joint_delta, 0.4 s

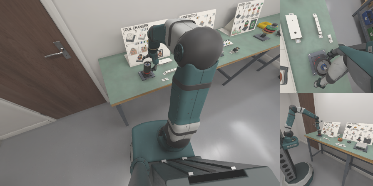R joints -4 18 98 64 135, 566 48 982, 39 45 -80, -53 -60 -60, 86, tips 15 -4 124, 24 97 125, 6 97 125. Torso joints 547. Base. Camera 8 166 1483, 52 -5 -85, -10 -99 0

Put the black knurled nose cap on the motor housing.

R523518424558061500t500499500i500500500m500500500
